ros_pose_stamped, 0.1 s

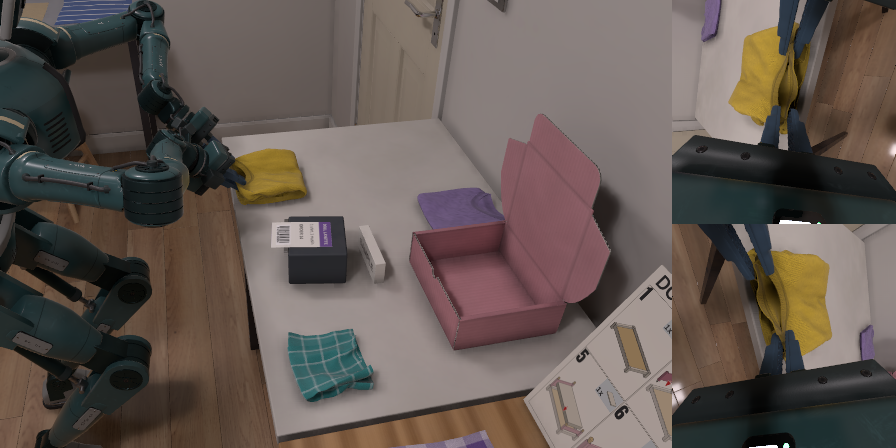R 465 -39 41, 66 32 -68, 71 1 70, 6. L 449 53 43, 67 -33 -67, -71 -1 -71, 12. Base. Camera 385 -1210 830, 20 76 -61, 97 -23 3
right_pose: {position: {x: 0.4652, y: -0.0387, z: 0.0412}, orientation: {x: 0.597, y: 0.694, z: 0.369, w: 0.161}}
right_gripper: {position: 0.0064}
left_pose: {position: {x: 0.4487, y: 0.0532, z: 0.0433}, orientation: {x: -0.602, y: 0.687, z: -0.376, w: 0.159}}
left_gripper: {position: 0.0117}
base: {forward: 0.0000, left: 0.0000, turn_left: 0.000}

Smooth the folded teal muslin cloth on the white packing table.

right_pose: {position: {x: 0.4693, y: -0.0380, z: 0.0422}, orientation: {x: 0.597, y: 0.694, z: 0.370, w: 0.160}}
right_gripper: {position: 0.0096}
left_pose: {position: {x: 0.4538, y: 0.0538, z: 0.0443}, orientation: {x: -0.602, y: 0.686, z: -0.376, w: 0.159}}
left_gripper: {position: 0.0171}
